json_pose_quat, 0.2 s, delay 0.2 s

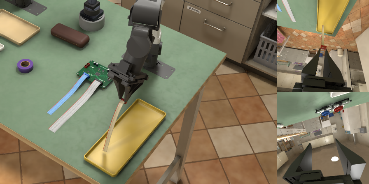R 353 -304 134, 95 10 -30, -8 99 8, 75. L 419 419 204, 56 -3 -83, 3 100 -2, 16. Camera 1180 862 1148, -61 -32 -72, -53 84 8
{"right": {"position": [0.353, -0.304, 0.134], "rotation": [0.591, -0.009, 0.805, 0.055], "gripper": 0.075}, "left": {"position": [0.419, 0.419, 0.204], "rotation": [0.295, 0.012, 0.955, -0.012], "gripper": 0.016}}

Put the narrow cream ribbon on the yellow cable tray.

{"left": {"position": [0.367, 0.420, 0.176], "rotation": [0.261, 0.006, 0.965, -0.011], "gripper": 0.006}}
